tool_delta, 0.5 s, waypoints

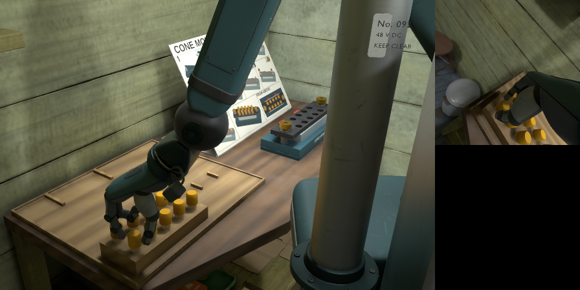R -134 445 573, 0 100 0, -96 0 30, 17, tips 15 25 125, 15 69 126, 6 44 75. Base. Camera 515, 0 44 90, 100 -1 0

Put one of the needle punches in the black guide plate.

R500500500501499500490t500507500i500494500m500500499 B500500500
